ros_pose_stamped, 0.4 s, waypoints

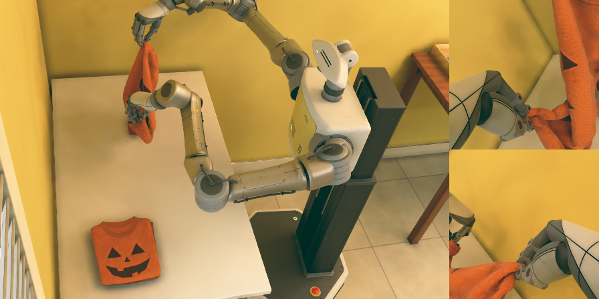R 652 -334 1181, 26 14 -95, 83 47 30, 0, tips 17 44 135, 23 60 136, 7 56 137, -11 51 132. L 675 -121 1018, 14 -8 -99, -84 53 -16, 0, tips 17 -43 134, 26 -54 136, 6 -46 133, -11 -52 132. Base. Camera 730 1276 2365, -18 -66 -72, -98 14 12
right_pose: {position: {x: 0.6523, y: -0.3336, z: 1.1815}, orientation: {x: 0.497, y: 0.854, z: 0.130, w: 0.078}}
right_gripper: {position: 0.0000}
right_thumb: {thumb_x: 0.0174, thumb_y: 0.0440, thumb_z: 0.1345}
right_index: {index_x: 0.0228, index_y: 0.0600, index_z: 0.1356}
right_middle: {middle_x: 0.0075, middle_y: 0.0556, middle_z: 0.1371}
right_ring: {ring_x: -0.0111, ring_y: 0.0509, ring_z: 0.1316}
left_pose: {position: {x: 0.6750, y: -0.1211, z: 1.0182}, orientation: {x: -0.482, y: 0.872, z: -0.071, w: 0.042}}
left_gripper: {position: 0.0000}
left_thumb: {thumb_x: 0.0173, thumb_y: -0.0431, thumb_z: 0.1342}
left_index: {index_x: 0.0260, index_y: -0.0542, index_z: 0.1358}
left_middle: {middle_x: 0.0057, middle_y: -0.0460, middle_z: 0.1326}
left_ring: {ring_x: -0.0109, ring_y: -0.0515, ring_z: 0.1316}
base: {forward: 0.0000, left: 0.0000, turn_left: 0.000}

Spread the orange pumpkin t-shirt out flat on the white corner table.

right_pose: {position: {x: 0.6497, y: -0.3298, z: 1.2089}, orientation: {x: 0.497, y: 0.853, z: 0.139, w: 0.082}}
right_thumb: {thumb_x: 0.0224, thumb_y: 0.0819, thumb_z: 0.1144}
right_index: {index_x: 0.0205, index_y: 0.0377, index_z: 0.1252}
right_middle: {middle_x: 0.0050, middle_y: 0.0402, middle_z: 0.1284}
right_ring: {ring_x: -0.0111, ring_y: 0.0508, ring_z: 0.1316}
left_pose: {position: {x: 0.6586, y: -0.0802, z: 1.0792}, orientation: {x: -0.484, y: 0.871, z: -0.070, w: 0.041}}
left_thumb: {thumb_x: 0.0216, thumb_y: -0.0801, thumb_z: 0.1146}
left_index: {index_x: 0.0190, index_y: -0.0313, index_z: 0.1242}
left_middle: {middle_x: 0.0057, middle_y: -0.0405, middle_z: 0.1287}
left_ring: {ring_x: -0.0109, ring_y: -0.0521, ring_z: 0.1312}
base: {forward: -0.0002, left: 0.0005, turn_left: 0.000}
